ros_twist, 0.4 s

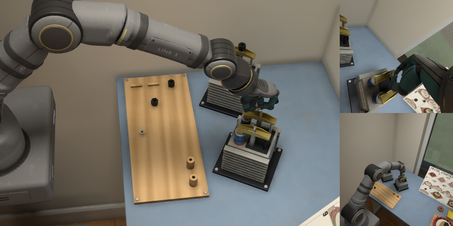R 644 10 171, 0 0 -100, 100 3 0, 3, tips 14 27 90, 15 47 91, 5 37 54. Base. Camera 355 -720 1071, 8 64 -77, 99 -12 0

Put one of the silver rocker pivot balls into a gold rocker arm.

twist: {linear: {x: 0.015, y: 0.005, z: 0.000}, angular: {x: 0.01, y: 0.02, z: -0.69}}
gripper: {position: 0.000}
thumb: {thumb_x: 0.000, thumb_y: 0.000, thumb_z: 0.000}
index: {index_x: 0.000, index_y: 0.000, index_z: 0.000}
middle: {middle_x: 0.000, middle_y: 0.000, middle_z: 0.000}
cmd_vel: {linear: {x: 0.000, y: 0.000}, angular: {z: 0.000}}
